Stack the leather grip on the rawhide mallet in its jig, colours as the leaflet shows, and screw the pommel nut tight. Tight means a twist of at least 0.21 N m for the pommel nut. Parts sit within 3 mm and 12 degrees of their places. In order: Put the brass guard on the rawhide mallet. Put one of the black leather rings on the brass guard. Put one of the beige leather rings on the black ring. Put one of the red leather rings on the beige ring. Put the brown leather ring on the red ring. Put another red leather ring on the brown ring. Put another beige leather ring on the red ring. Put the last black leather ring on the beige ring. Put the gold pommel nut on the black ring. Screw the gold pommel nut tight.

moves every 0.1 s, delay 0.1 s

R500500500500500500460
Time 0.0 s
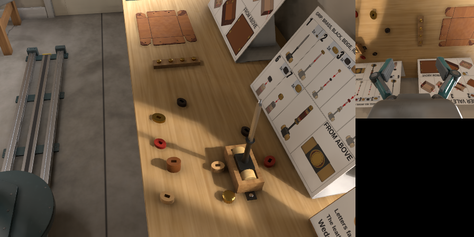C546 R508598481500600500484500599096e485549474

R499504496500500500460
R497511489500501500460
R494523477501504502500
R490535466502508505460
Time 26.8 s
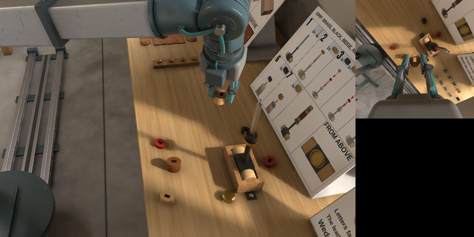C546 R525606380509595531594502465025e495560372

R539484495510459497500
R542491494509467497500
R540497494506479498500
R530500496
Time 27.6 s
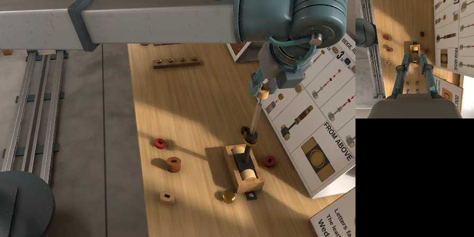C546 R544601377494590542599500515025e524555361

hold
R500503499
R500506497500499500500
R501510496
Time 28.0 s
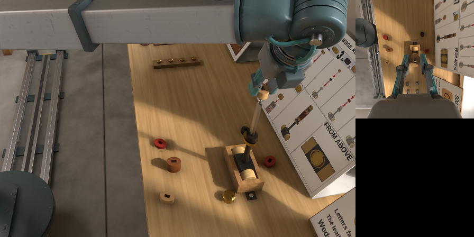C546 R544602377494590542599500515025e524555361

R501512497
R500514499
R500517500
R500523500
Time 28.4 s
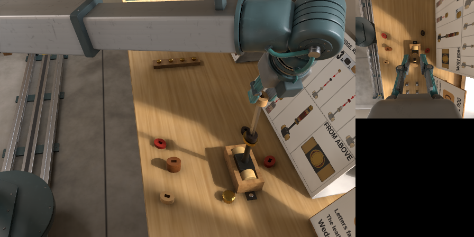C546 R544605376493590542599500516025e525559360

R500533500
R500541500
R500545500
R500542500
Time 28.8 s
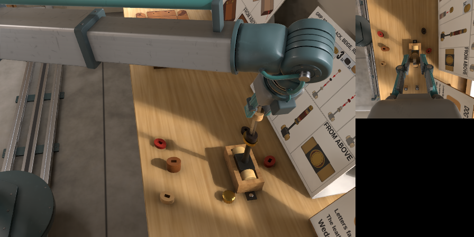C546 R544617376493590542599500516025e524568361

R500536500
R500525500
R500513500
hold
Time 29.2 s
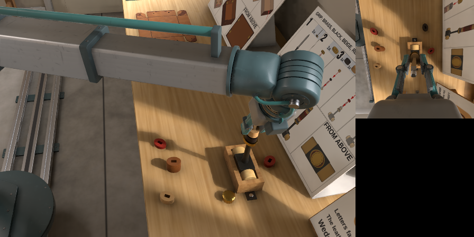C546 R544629376493590542599500516025e524580361

R500501500
hold
hold
R500500500500500500518
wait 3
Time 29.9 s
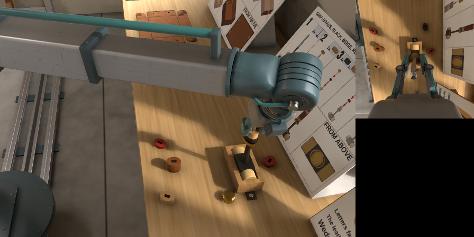C546 R544630376494590542599500516029e524581361

hold
hold
R501499494
R502497484
